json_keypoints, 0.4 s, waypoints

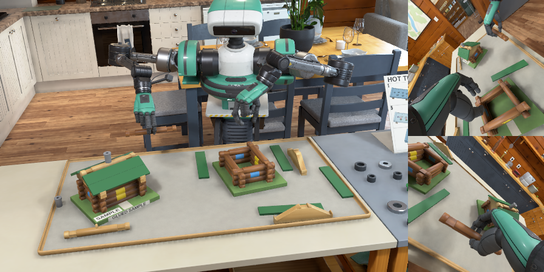R 447 -306 959, 0 -1 -100, 97 26 0, 15, tips 14 32 124, 25 61 125, 6 62 125, -10 43 56, -22 42 51. L 541 54 1039, 4 3 -100, -37 93 1, 30, tips 15 -24 125, 24 -69 125, 7 -70 126, -10 -40 66, -22 -39 60. Base. Camera 1920 70 1627, -90 -11 -42, -10 99 -4
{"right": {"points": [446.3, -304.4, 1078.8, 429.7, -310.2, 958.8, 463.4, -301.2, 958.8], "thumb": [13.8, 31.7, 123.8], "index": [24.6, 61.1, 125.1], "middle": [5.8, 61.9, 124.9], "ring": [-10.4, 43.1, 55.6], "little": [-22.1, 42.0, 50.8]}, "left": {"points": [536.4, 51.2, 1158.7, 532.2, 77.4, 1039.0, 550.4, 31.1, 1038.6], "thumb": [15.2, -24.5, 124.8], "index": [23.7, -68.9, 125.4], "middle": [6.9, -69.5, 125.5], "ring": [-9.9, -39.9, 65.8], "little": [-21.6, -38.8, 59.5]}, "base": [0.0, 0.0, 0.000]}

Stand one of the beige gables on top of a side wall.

{"right": {"points": [447.5, -305.5, 1066.0, 437.2, -309.3, 946.1, 457.0, -304.0, 946.0], "thumb": [17.8, 49.6, 117.8], "index": [23.1, 52.8, 122.3], "middle": [5.5, 53.5, 121.3], "ring": [-10.7, 43.5, 55.5], "little": [-21.6, 42.0, 50.7]}, "left": {"points": [538.0, 49.8, 1145.9, 533.3, 76.1, 1026.3, 551.4, 30.0, 1025.7], "thumb": [15.3, -24.3, 124.8], "index": [23.6, -69.5, 125.3], "ring": [-9.9, -39.8, 65.8], "little": [-21.5, -39.2, 59.3]}}
